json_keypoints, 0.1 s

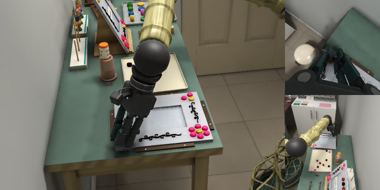R 646 324 857, 34 24 -91, 59 -81 0, 20. Camera 409 1018 1510, 20 -79 -58, -98 -20 -6
{"arm": {"points": [605.4, 294.3, 965.7, 634.2, 339.6, 856.6, 657.4, 307.5, 856.5]}}

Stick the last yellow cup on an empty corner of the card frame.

{"arm": {"points": [605.4, 294.4, 965.8, 634.0, 340.2, 856.7, 657.7, 307.3, 856.6]}}
